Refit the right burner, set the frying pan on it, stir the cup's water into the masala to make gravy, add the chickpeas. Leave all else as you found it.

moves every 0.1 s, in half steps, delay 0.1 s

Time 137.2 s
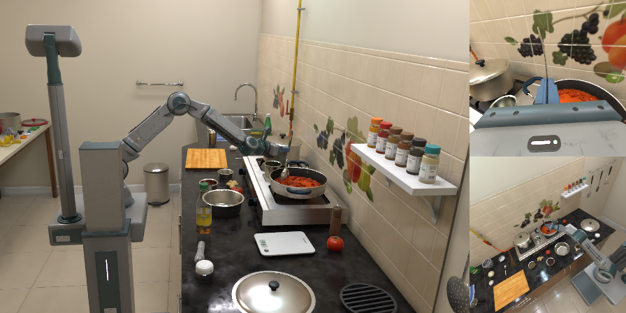C518 R570640708583521552553500415001e444585675

R611500510
R607500467
R594498433
R564498401
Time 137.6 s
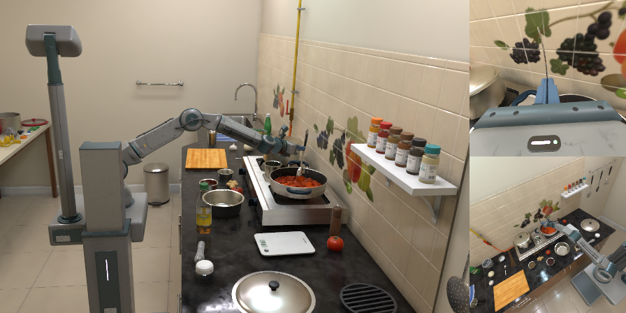C518 R590640713583521552553500415001e458602672

R531498387
R490498386
R454498395e475432466
R419498423
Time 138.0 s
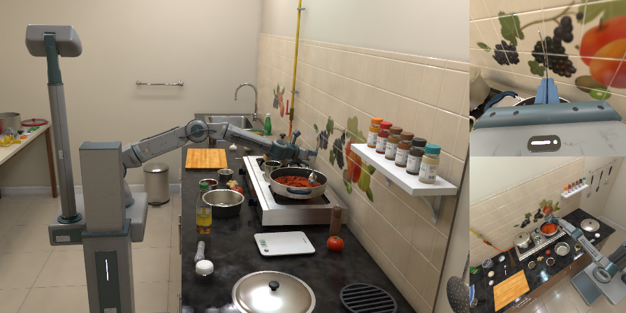C518 R598640692583521552553500415001e463607660

R398498452
R389496495
R394498521
R429500528
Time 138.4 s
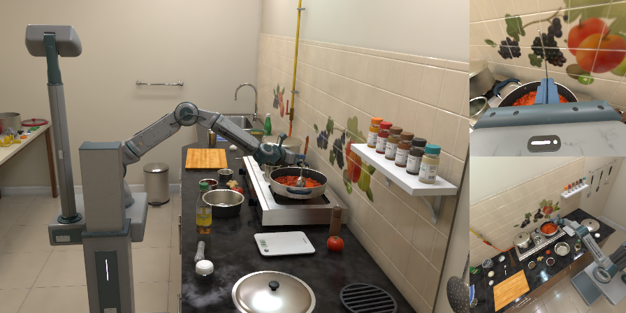C518 R580640680583520551552500415001e453588659

hold
hold
hold
hold
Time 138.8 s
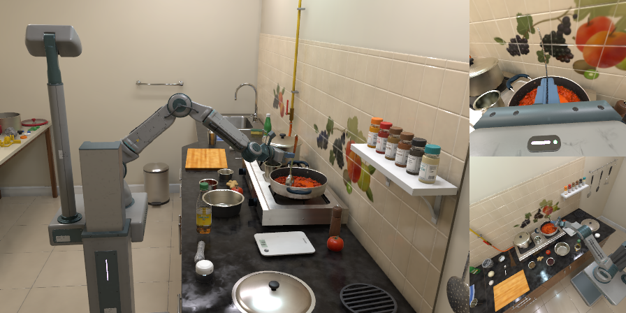C518 R571640684583521551553500415001e447582661

hold
hold
hold
hold
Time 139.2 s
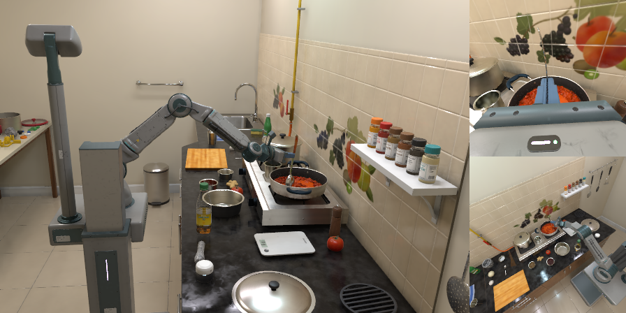C518 R571640684583521552553500415001e447582661

hold
R477500542
R459498582
R471498617
